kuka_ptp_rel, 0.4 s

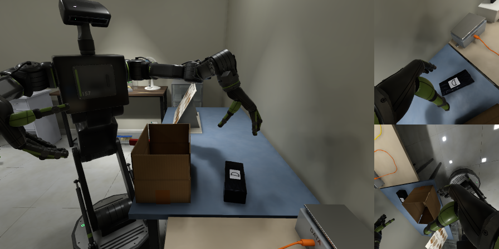R joints 69 44 -41 82 102 -97 127, 532 -165 311, 1 97 -23, 4 -23 -97, 96, tips 15 -12 123, 21 105 124, 5 106 125, -13 107 121, -28 104 102. L joints 89 34 -73 59 55 -94 67, 644 325 242, -12 -13 -98, -66 -73 18, 96, tips 15 12 123, 21 -105 124, 4 -106 125, -12 -107 122, -28 -105 102. Torso joints 431. Base. Camera 1052 -166 498, -77 53 -37, 57 82 0

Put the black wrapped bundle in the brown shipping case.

R: PTP_REL {A1 -0.04, A2 0.07, A3 0.04, A4 0.07, A5 0.04, A6 0.00, A7 0.00}
L: PTP_REL {A1 0.01, A2 0.03, A3 0.00, A4 0.14, A5 -0.01, A6 -0.07, A7 0.08}
SET_base({forward 0.0, left 15.9, turn_left -2.89})
